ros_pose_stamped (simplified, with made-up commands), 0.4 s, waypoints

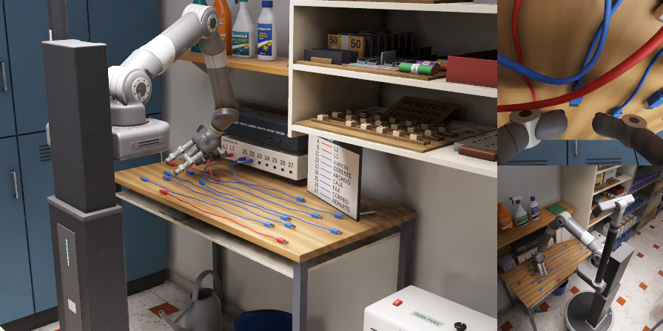R 535 327 844, -17 55 -82, -98 -17 9, 22, tips 0 -24 158, 30 125 157, 0 22 160, -30 125 157. Camera -931 -1673 1544, 63 72 -27, 75 -66 0
pose: {position: {x: 0.5354, y: 0.3266, z: 0.8444}, orientation: {x: -0.722, y: 0.622, z: 0.257, w: 0.162}}
gripper: {position: 0.0222}
thumb: {thumb_x: 0.0000, thumb_y: -0.0239, thumb_z: 0.1576}
index: {index_x: 0.0303, index_y: 0.1248, index_z: 0.1568}
middle: {middle_x: 0.0000, middle_y: 0.0215, middle_z: 0.1598}
ring: {ring_x: -0.0303, ring_y: 0.1246, ring_z: 0.1567}

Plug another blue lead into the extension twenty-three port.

pose: {position: {x: 0.5328, y: 0.3306, z: 0.8280}, orientation: {x: -0.719, y: 0.626, z: 0.256, w: 0.163}}
gripper: {position: 0.0225}
thumb: {thumb_x: 0.0000, thumb_y: -0.0236, thumb_z: 0.1576}
index: {index_x: 0.0303, index_y: 0.1253, index_z: 0.1561}
middle: {middle_x: 0.0000, middle_y: 0.0224, middle_z: 0.1597}
ring: {ring_x: -0.0303, ring_y: 0.1247, ring_z: 0.1567}
